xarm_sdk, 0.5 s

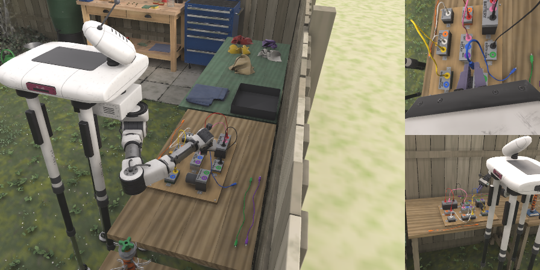R 546 117 1010, -16 60 -79, 97 25 0, 10. Base. Camera 868 -1113 1984, -21 79 -57, 96 29 4
arm.set_servo_cartesian([546.0, 116.8, 1010.5, 179.9, -38.2, 104.6])
arm.set_gripper_position(79)
base.move(0.0, 0.0, 0.0)

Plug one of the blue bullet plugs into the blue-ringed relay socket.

arm.set_servo_cartesian([505.5, 201.6, 938.7, 180.1, -44.8, 105.7])
arm.set_gripper_position(0)
base.move(0.1, 0.0, 0.0)
